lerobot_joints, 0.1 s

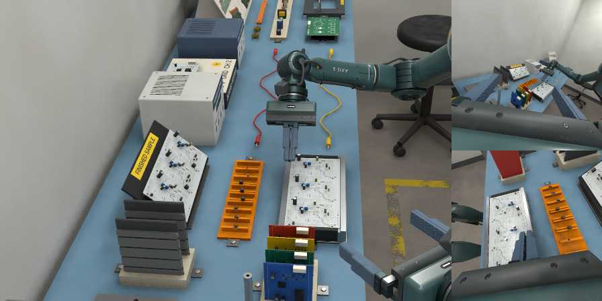R joints 24 44 -16 98 -91 88 -61, 451 -221 87, 5 69 -72, 100 -8 0, 2. L joints -3 33 52 124 -61 87 -37, 335 329 320, 55 -83 -7, -84 -55 0, 110. Torso joints 382. Base. Camera 467 989 881, 9 -84 -54, -100 -7 -5
{"right_j1.pos": 24.2, "right_j2.pos": 44.0, "right_j3.pos": -16.3, "right_j4.pos": 98.2, "right_j5.pos": -91.1, "right_j6.pos": 88.3, "right_j7.pos": -61.4, "right_grip.pos": 2, "left_j1.pos": -3.4, "left_j2.pos": 33.4, "left_j3.pos": 52.3, "left_j4.pos": 123.7, "left_j5.pos": -61.1, "left_j6.pos": 87.3, "left_j7.pos": -37.1, "left_grip.pos": 100, "t1.pos": 381.9, "forward.pos": 0.0, "left.pos": 0.0, "turn_left.pos": 0.0}

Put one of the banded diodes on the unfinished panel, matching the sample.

{"right_j1.pos": 17.6, "right_j2.pos": 45.1, "right_j3.pos": -15.8, "right_j4.pos": 109.5, "right_j5.pos": -92.4, "right_j6.pos": 84.5, "right_j7.pos": -54.9, "right_grip.pos": 0, "left_j1.pos": -3.5, "left_j2.pos": 33.4, "left_j3.pos": 52.3, "left_j4.pos": 123.7, "left_j5.pos": -61.1, "left_j6.pos": 87.3, "left_j7.pos": -37.1, "left_grip.pos": 100, "t1.pos": 381.9, "forward.pos": -0.3, "left.pos": -0.3, "turn_left.pos": 0.0}
